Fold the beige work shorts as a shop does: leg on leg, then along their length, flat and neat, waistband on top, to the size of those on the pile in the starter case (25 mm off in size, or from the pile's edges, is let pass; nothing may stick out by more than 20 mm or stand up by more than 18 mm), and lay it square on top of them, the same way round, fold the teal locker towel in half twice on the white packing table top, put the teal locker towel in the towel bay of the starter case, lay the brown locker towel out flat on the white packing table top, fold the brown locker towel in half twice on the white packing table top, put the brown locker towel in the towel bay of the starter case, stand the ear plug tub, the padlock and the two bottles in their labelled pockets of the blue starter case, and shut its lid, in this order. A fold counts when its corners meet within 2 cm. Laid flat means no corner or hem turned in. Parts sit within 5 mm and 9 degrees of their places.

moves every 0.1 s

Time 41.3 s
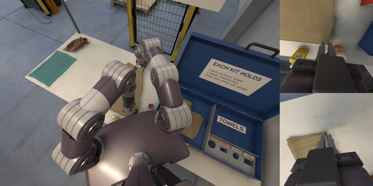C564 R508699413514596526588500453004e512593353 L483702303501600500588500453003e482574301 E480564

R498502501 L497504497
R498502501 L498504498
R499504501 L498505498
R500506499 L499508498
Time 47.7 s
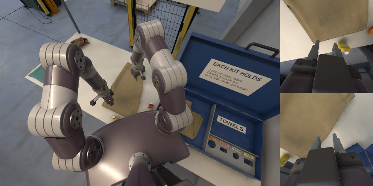C564 R496683373502600508580493560046e508565338 L445684324500600500559500419046e445559306 E480564

R498495480497485500500 L480494503501506501500
R499495480497485500503 L481494501500506500505
R499496481497486500500 L481494501500506500500
R500496483497487500503 L482494501500505501500
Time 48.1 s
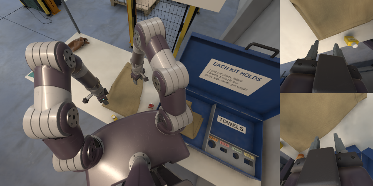C564 R496681365501600505565496576052e507561335 L437682325500600500551500414051e439557305 E480564

R500496484498488500500 L483495501500505501500
R500497484498488501500e498494499 L484496501500505501504e494499498
R500498485497489501500 L486496500500504501500
R500498487498490500504 L487496499500504500500
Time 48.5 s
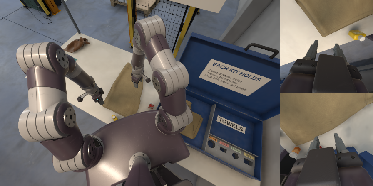C564 R495681359500600501550499587056e507559334 L430681325500600500545500411055e435557304 E480564

R501498488498492500500 L488497499500503500500
R501498490499493500500 L490497500500502500500
R501499494 L495498500
L498499499500501501500
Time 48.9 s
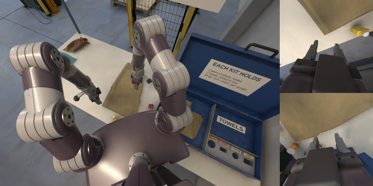C563 R496681356500600501543499590056e507558333 L427681326500600500542500409055e432557303 E480564

R500499499
hold
hold
B501504494
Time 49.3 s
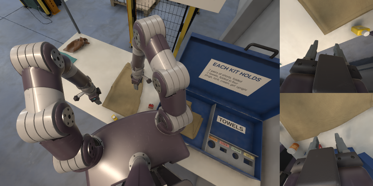C564 R495681356500600500543500590056e506558333 L426681325499600500542500409055e432557303 E480564

B502510484
B504517473
B506524463
B508531454
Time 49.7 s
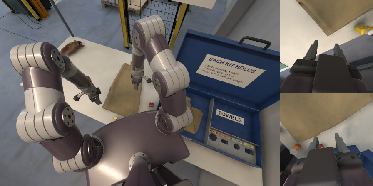C564 R495681356500600500543500590056e506558333 L426680325499600500542500409055e432557302 E480564

B510537445
B512541437
B513545431
B514548427
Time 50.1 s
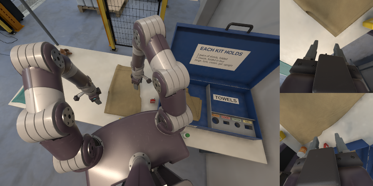C563 R495681356500600500543500590056e506558334 L426681326499600500542500409055e433557302 E480564

B514549424
B515550422
B515551422
B515550424
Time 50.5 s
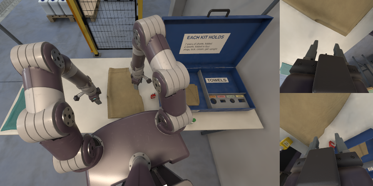C563 R495681356500600500543500590056e507558334 L426681326499600500542500409055e433557302 E480564

B514546428
B512543433
B510539440
B509534448
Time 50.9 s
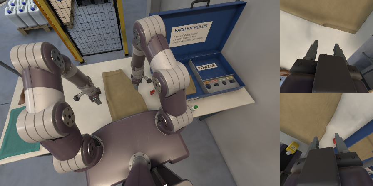C563 R496681356500600500543500590056e507558333 L427681326500600500542500409055e433557302 E480564

B508528457
B506522466
B504515477
B502507489
